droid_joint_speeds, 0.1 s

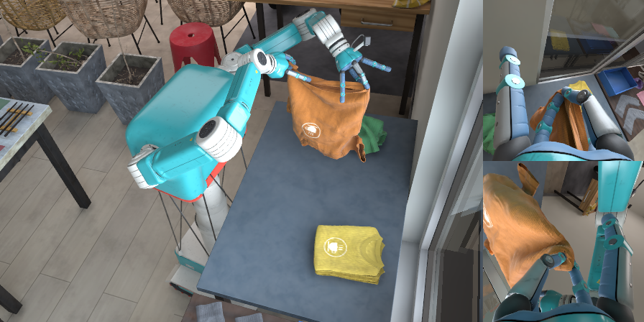R joints 126 22 -65 94 93 -46 50, 293 239 445, 18 80 -58, 32 50 80, 0, tips 0 0 123, 75 0 122, 0 11 128, -83 0 119. L joints 89 74 -46 106 -98 69 13, 551 229 445, 75 -34 -57, 33 -54 77, 0, tips 0 5 124, 85 0 118, 0 -8 123, -85 0 118. Torso joints 412. Base. Camera 839 -873 1369, -40 54 -74, 87 48 -12

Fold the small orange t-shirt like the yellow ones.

[-0.09, 0.03, -0.08, 0.06, 0.05, -0.12, -0.10, 1.00, 0.000, 0.000, 0.000, 0.000, 0.000, 0.000, 0.000, 0.000, 0.000, 0.000, 0.000, 0.000, -0.05, -0.13, -0.12, 0.08, -0.25, -0.02, 0.16, 1.00, 0.000, 0.000, 0.000, 0.000, 0.000, 0.000, 0.000, 0.000, 0.000, 0.000, 0.000, 0.000, 0.000, 0.000, 0.000, 0.00]
